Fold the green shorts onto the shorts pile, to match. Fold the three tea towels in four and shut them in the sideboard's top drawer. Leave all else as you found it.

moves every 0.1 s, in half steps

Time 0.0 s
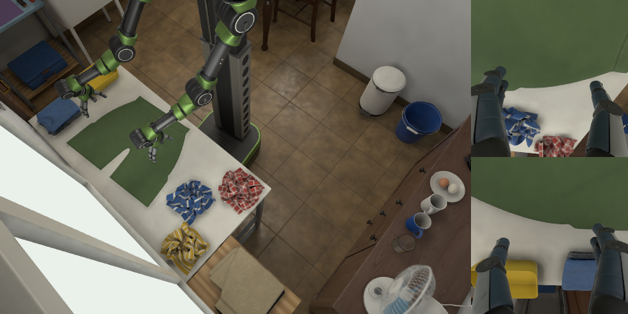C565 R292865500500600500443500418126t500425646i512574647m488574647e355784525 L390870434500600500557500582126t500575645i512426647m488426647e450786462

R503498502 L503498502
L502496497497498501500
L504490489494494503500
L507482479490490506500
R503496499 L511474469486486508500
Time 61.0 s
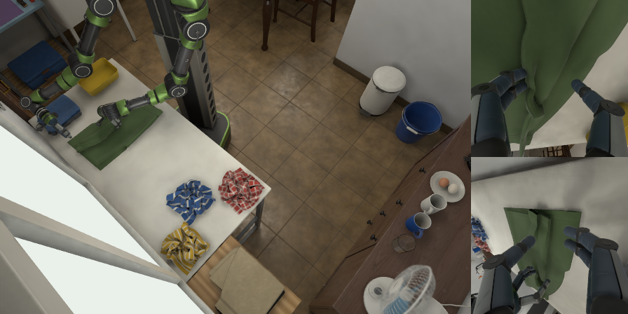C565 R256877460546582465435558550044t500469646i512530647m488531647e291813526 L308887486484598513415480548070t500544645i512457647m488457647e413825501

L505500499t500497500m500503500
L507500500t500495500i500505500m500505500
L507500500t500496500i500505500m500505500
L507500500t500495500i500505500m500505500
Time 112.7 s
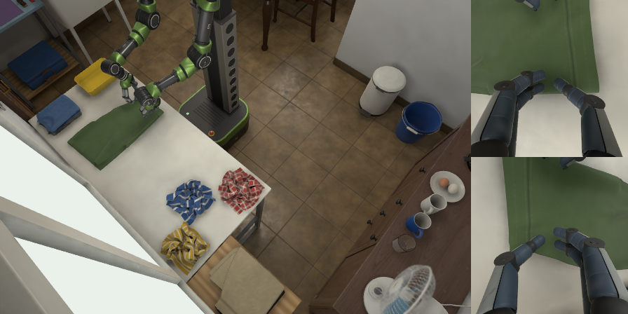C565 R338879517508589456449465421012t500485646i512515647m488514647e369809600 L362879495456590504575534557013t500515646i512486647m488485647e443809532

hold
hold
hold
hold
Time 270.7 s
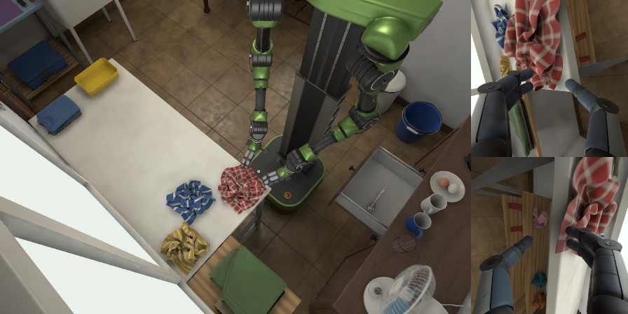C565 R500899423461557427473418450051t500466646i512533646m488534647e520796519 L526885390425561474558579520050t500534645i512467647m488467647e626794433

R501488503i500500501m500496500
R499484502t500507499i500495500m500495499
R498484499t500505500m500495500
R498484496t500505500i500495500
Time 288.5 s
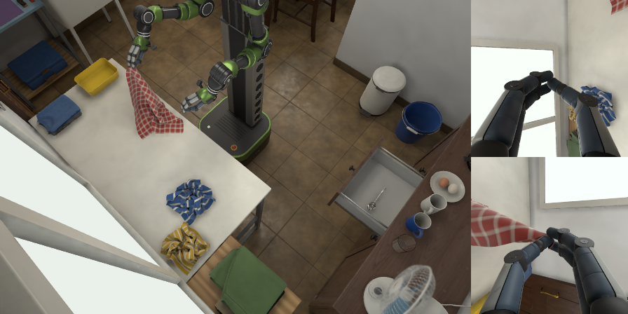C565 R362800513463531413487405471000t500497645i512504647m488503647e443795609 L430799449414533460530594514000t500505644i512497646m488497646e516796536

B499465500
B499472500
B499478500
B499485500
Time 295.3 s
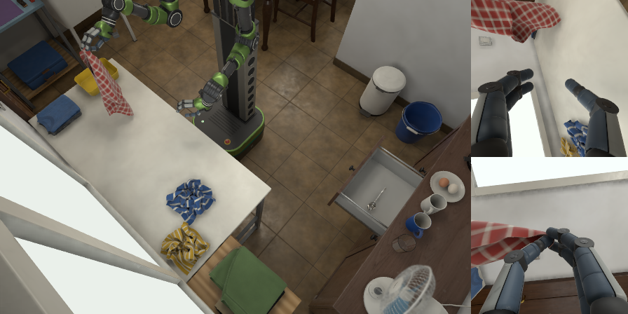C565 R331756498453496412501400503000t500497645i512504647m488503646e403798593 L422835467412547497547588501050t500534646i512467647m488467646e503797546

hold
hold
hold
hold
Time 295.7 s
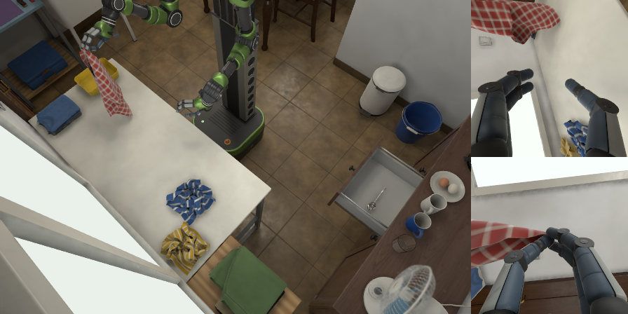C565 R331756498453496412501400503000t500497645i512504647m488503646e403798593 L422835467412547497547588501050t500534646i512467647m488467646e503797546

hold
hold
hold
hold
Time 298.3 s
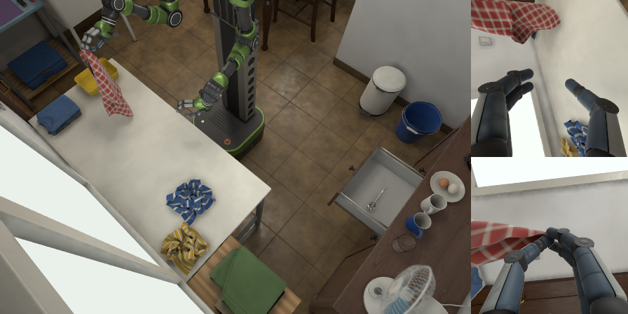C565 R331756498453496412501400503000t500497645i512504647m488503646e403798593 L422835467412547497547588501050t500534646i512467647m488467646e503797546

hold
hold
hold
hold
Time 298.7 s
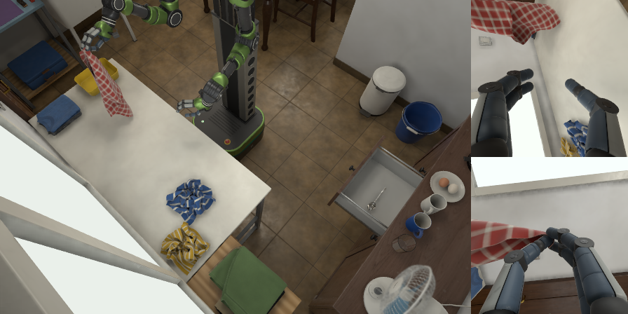C565 R331756498453496412501400503000t500497645i512504647m488503646e403798593 L422835467412547497547588501050t500534646i512467647m488467646e503797546

hold
hold
hold
hold
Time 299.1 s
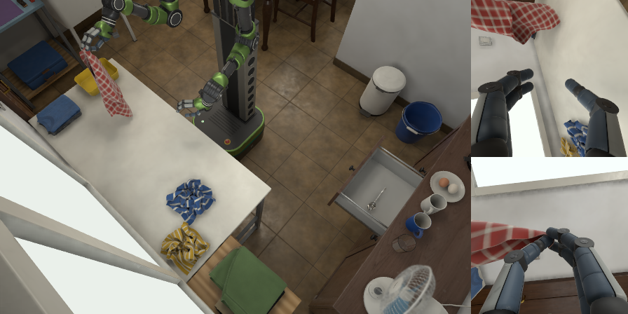C565 R331756498453496412501400503000t500497645i512504647m488503646e403798593 L422835467412547497547588501050t500534646i512467647m488467646e503797546

hold
L494498506505498503500
L488498509509496505500
L478498518517494507500
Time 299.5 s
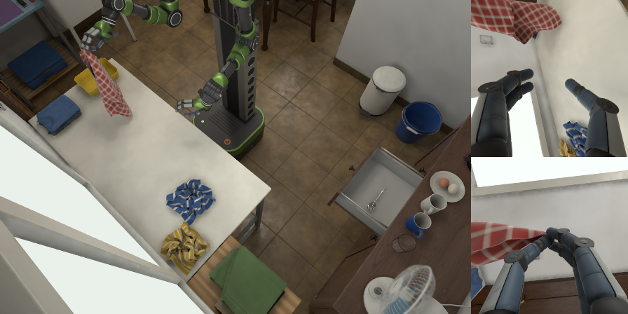C565 R331756498453496412501400503000t500497645i512504647m488503646e403798593 L421835468411546497545589504050t500534646i512467647m488467646e503797545

L471498523522492510500t500499500i500501500
L463498527527490513500m500501500
L459498532529488517500
L455500534531488518500t500496499i500503499m500503499
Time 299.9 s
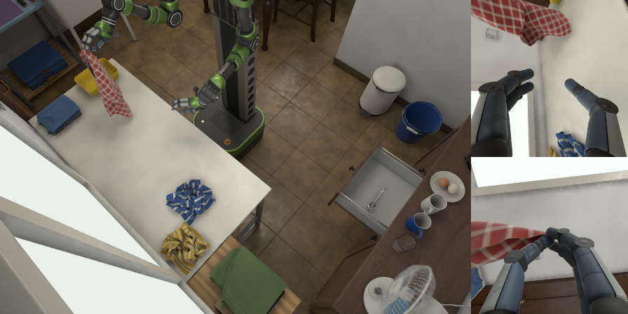C565 R331756498453496412501400503000t500497645i512504647m488503646e403798593 L414835472408539498538590521048t500533646i512468647m488468646e503797544

L455500534533488519500t500499500i500501500m500501500
L455498534533488519500t500496500i500503500m500503500
L455498534533488519500t500500501i500500501m500500501
L455498534532488516500
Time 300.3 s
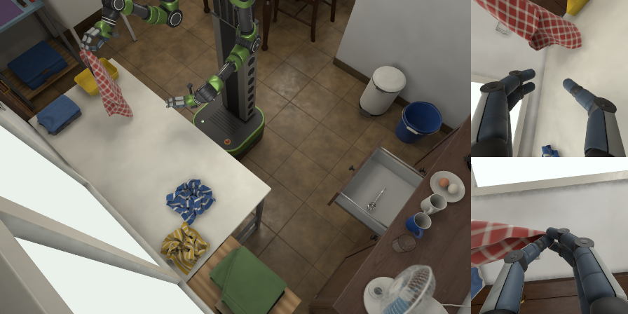C565 R331756498453496412501400503000t500497645i512504647m488503646e403798593 L406835478404529498526588540044t500530646i512470647m488469647e504797543

L455498534532488516500t500501500i500501500m500501500
L455498534532488516500i500501500m500501500
L455498534533488519500
L455498534533488519500
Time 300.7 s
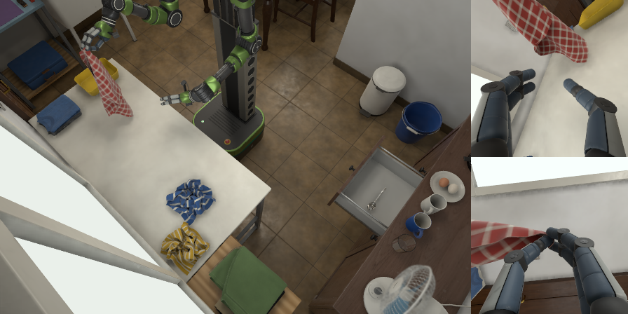C565 R331756498453496412501400503000t500497645i512504647m488503646e403798593 L398835483402520495514581558044t500531646i512470647m488470647e505797542

L455498534533488519500t500499500i500501500m500501500
L455498534531486518500
L455500534532486516500
L455498534532488516500t500499500m500501500
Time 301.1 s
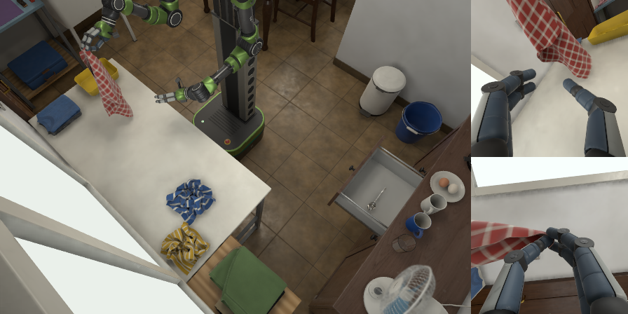C565 R331756498453496412501400503000t500497645i512504647m488503646e403798593 L390834489401512490501569572042t500530646i512471647m488471647e506797540

L455498534531488518500i500501500
L455498534531488518500t500499500m500501500
L454498536533488519500
L454498536533488519500t500499500i500501500m500501500
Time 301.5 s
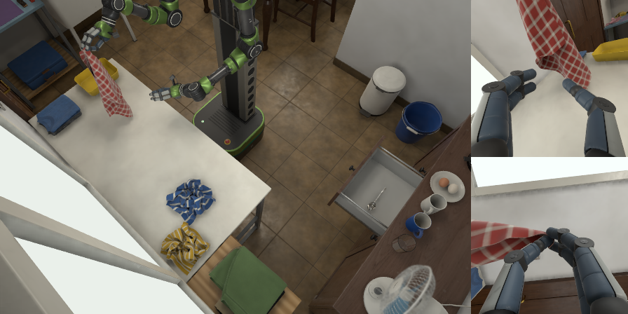C565 R331756498453496412501400503000t500497645i512504647m488503646e403798593 L382834494401503484489554584041t500529646i512471647m488471647e506797537

L455498534533488519500
L455498534532488516500t500496499i500504499m500503499
L455498534532488516500t500499500i500501500m500501500
L454498536532488516500t500496499i500503499m500503499
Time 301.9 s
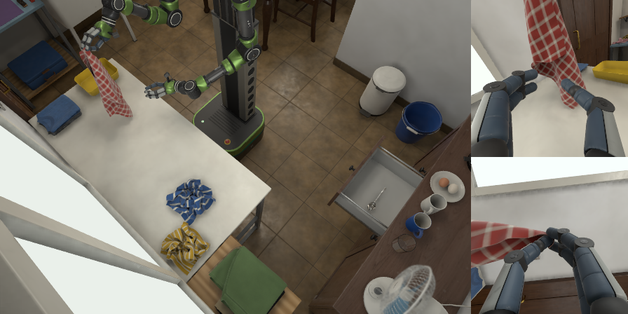C565 R331756498453496412501400503000t500497645i512504647m488503646e403798593 L374833499403497477478535591037t500527645i512474647m488473646e504798533

L454498536531488518500t500500501i500501500m500499500
L454498536531488518500m500501500
L455500534531488518500t500501500m500499500
L456500532530488515500m500501501
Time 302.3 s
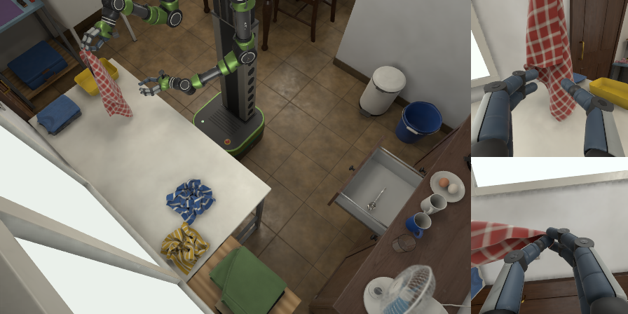C565 R331756498453496412501400503000t500497645i512504647m488503646e403798593 L366833505405492469468516594036t500527646i512474646m488474646e500799530

L461500531529490514500
L469498526524492511500
L477498519517494510500
L487498511510496506500
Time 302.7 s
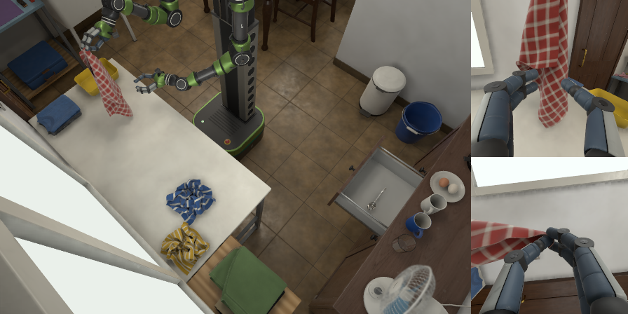C565 R330756498453496412501400503000t500497645i512504647m488503646e403798593 L360833509407490463463501593035t500527645i512475646m488474647e494799528

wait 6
L503498502
hold
hold
hold
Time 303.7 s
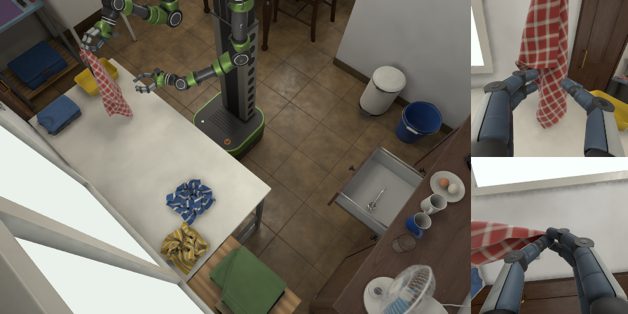C565 R331756498453496412501400503000t500497645i512504647m488503646e403798593 L360833509408490463463500593035t500527645i512475646m488474647e493799528

R503498502500504500500 L500498500498500499500
R503498502500508500500 L497498501497500498500
R504498500502514501500 L495498501492500498500
R504496500500518500500 L492498502490500497500
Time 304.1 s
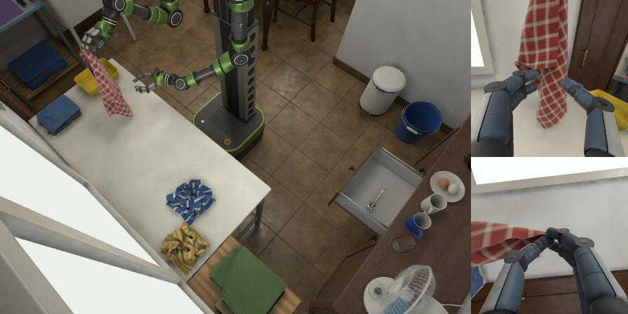C565 R331756498450497414501400503000t500497645i512504647m488503646e404798593 L359833509408490463463502593035t500527645i512475646m488474647e493799527

R504494500499524502500 L489498503489500496500
R505494499499526502500 L488498505487500495500
R505494499499528502500 L485498505485500494500
R505494499500528500500 L485498505484498496500
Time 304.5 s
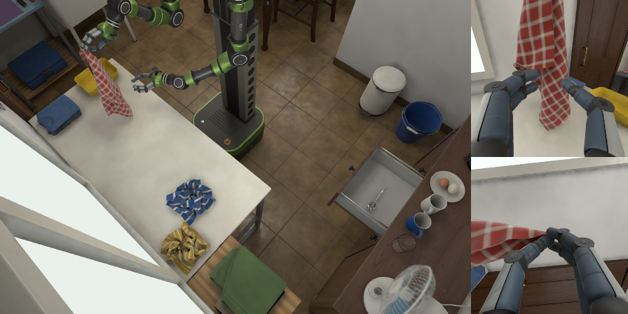C565 R331755498438496422502400503000t500497645i512504647m488503646e405798593 L357833509407490464463510592035t500527645i512475646m488474647e492799527

R504494500500528500500 L484498504484500496500
R504494500500530500500 L485498505485500494500
R504494500500530500500 L485498505485500494500
R505494499500530500500 L486498504485500494500
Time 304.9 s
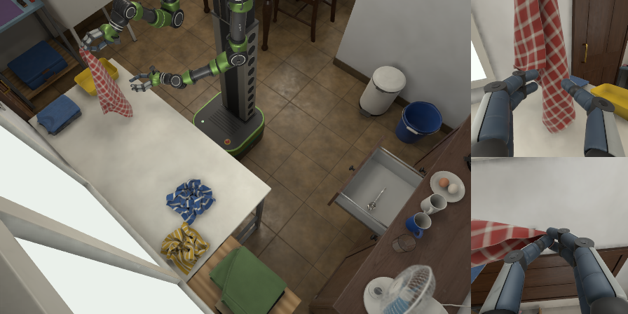C565 R331755498426496433503400502000t500497645i512504647m488503646e405798590 L354833510407490464463519591035t500527645i512475646m488474647e490799527

R505494499500528500500 L486498504487500495500
R505494499500528500500 L486498504487500495500
R504494500500530500500 L485498505485500494500
R505494499500530500500 L484498504484498496500
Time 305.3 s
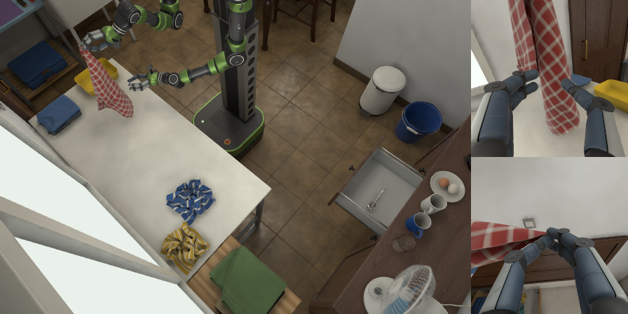C565 R331754498416497446503400502000t500498645i512504647m488503646e405797586 L351833511407490465464527589035t500527645i512475646m488474647e488799527

R504494498500530500500 L484498504484498496500
R504494498500528500500 L485498505487500495500
R503496499500526500500 L486498504487500495500
R503496499500524500500 L488498505487500495500
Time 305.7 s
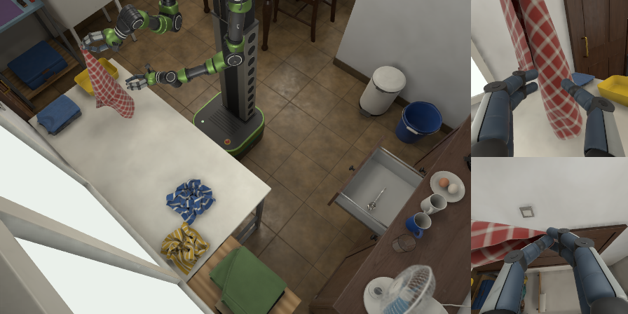C565 R331753498408497461503400501000t500498645i512504647m488503646e404796580 L349833511407490465464536586035t500527645i512475646m488474647e486798526

R504496500500520500500 L491498504489500496500
R504496500500516500500 L494498503
R503496502 L496498502497500498500
L499498502498500499500
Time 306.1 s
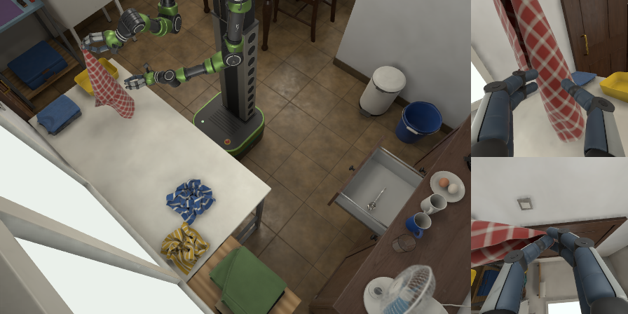C565 R331753498405497470503400501000t500498645i512504647m488503646e404795576 L347832511407490466465541584035t500527645i512475646m488474647e485798526

hold
hold
hold
hold
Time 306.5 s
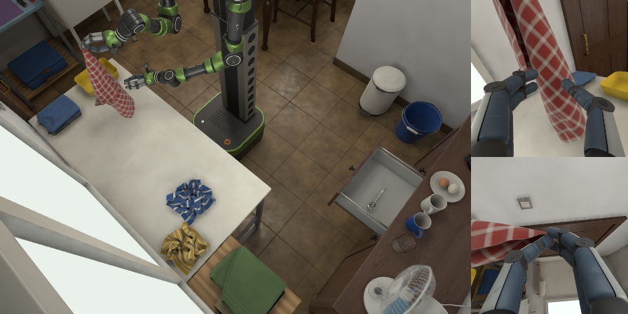C565 R331753498404497471503400501000t500498645i512504647m488503646e404794576 L347832511407490466465541584035t500527645i512475646m488474647e485798526

hold
hold
R503498502
hold
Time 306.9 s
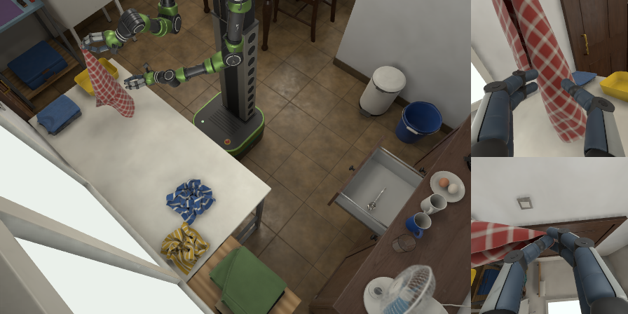C565 R331753498404497471503400501000t500498645i512504647m488503646e404794576 L347832511407490466465541584035t500527645i512475646m488474647e485798526

hold
hold
hold
hold
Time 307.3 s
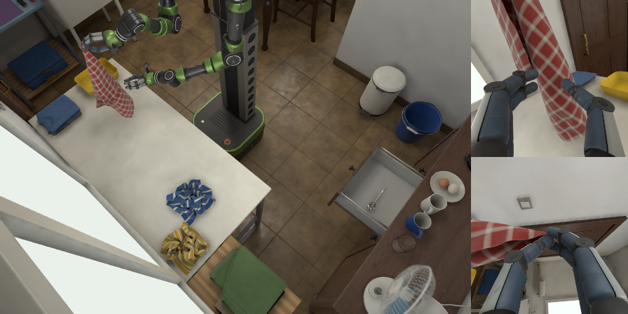C565 R331753498404497471503400501000t500498645i512504647m488503646e404794576 L347832511407490466465541584035t500527645i512475646m488474647e485798526

hold
hold
hold
hold
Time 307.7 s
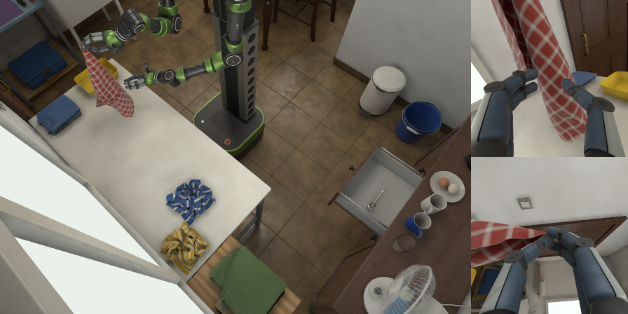C565 R331753498404497471503400501000t500498645i512504647m488503646e404794576 L347832511407490466465541584035t500527645i512475646m488474647e485798526

hold
hold
hold
hold
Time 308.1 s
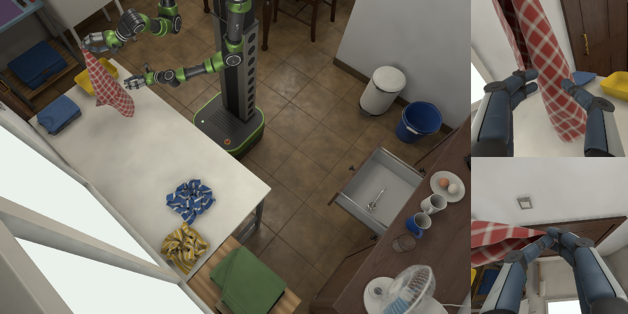C565 R331753498404497471503400501000t500498645i512504647m488503646e404794576 L347832511407490466465541584035t500527645i512475646m488474647e485798526

hold
hold
hold
hold
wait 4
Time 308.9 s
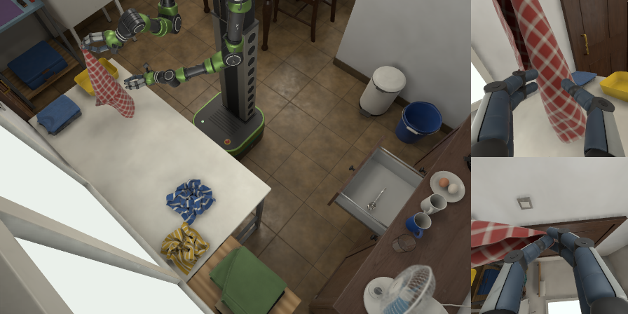C565 R331753498404497471503400501000t500498645i512504647m488503646e404794576 L347832511407490466465541584035t500527645i512475646m488474647e485798526

L500498496499504502500
L500498488497506501500m500501499
L499496478496512502500t500497500i500503500m500504499
L498494471495516504500t500498500i500501500m500501500
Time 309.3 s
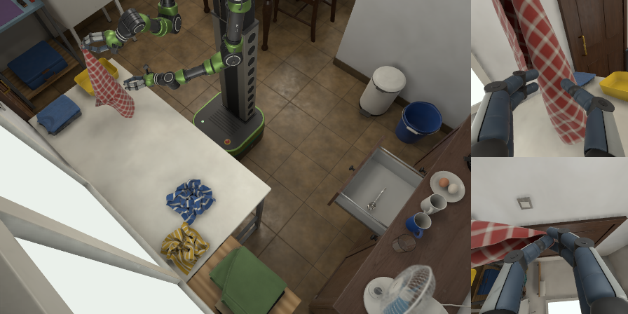C565 R331753498404497471503400501000t500498645i512504647m488503646e404794576 L346832509405489470468542585033t500526645i512476646m488476646e484798526

L498494464494520506500t500497500i500502500m500503500
L496494459494522506500t500501500i500499500m500499500
L495492456492524507500t500500501i500501500
L495494456493524505500t500500501m500501500
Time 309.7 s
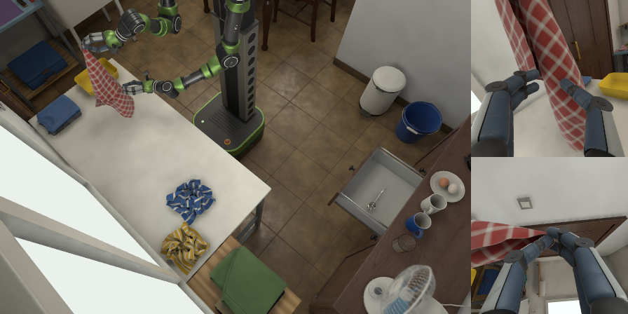C565 R331753498404497471503400501000t500498645i512504647m488503646e404794576 L345831502403484483478545587032t500525646i512476646m488476646e480798523

L496492459493522505500t500499500m500501500
L497494461494520506500
L497494468495518504500
L500494477495514504500
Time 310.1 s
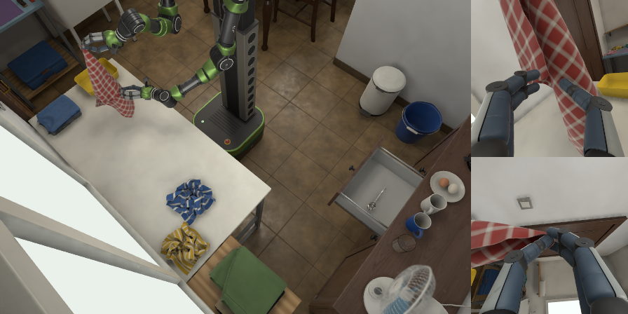C565 R331753498404497471503400501000t500498645i512504647m488503646e404795576 L345830496402481495487547587030t500524645i512477646m488477646e473796518

L501496487
hold
hold
hold
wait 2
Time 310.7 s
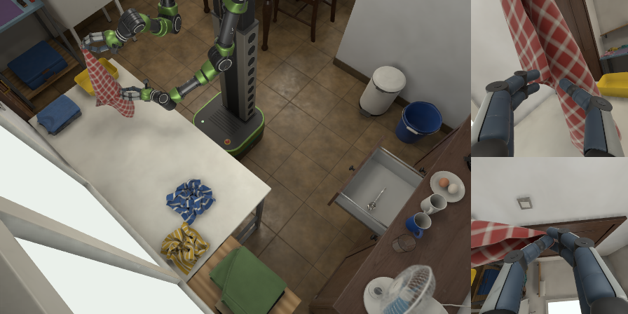C565 R331753498404497471503400501000t500498645i512504647m488503646e404795576 L345830495402480498489548587030t500524645i512477646m488477646e471795516

L497496501
L492492502
L487488502501500498500
L486484501
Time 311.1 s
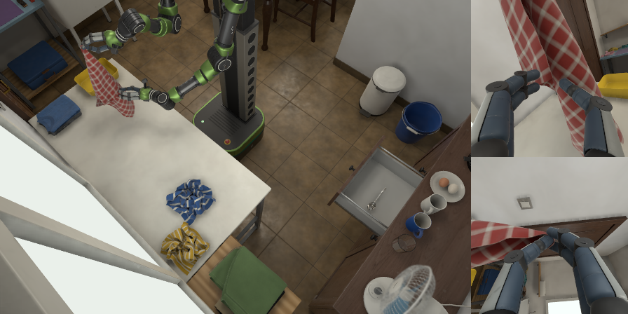C565 R331753498404497471503400501000t500498645i512504647m488503646e404795576 L343829495402481498489548587030t500524645i512477646m488477646e471795516

L486480496
L486478492
L486476488
L487476483
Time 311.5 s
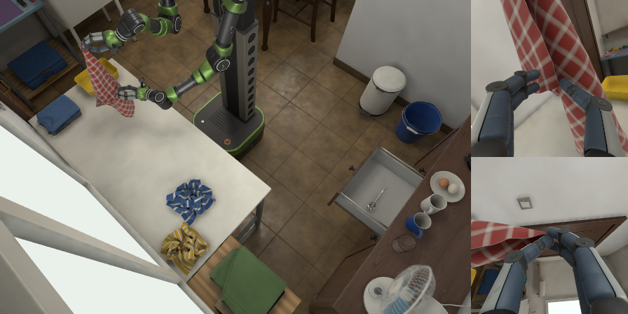C565 R331753498404497471503400501000t500498645i512504647m488503646e404795576 L340826493402481498489548587030t500524645i512477646m488477646e469795515

L487478483
L488480484
L490482485
L493486489
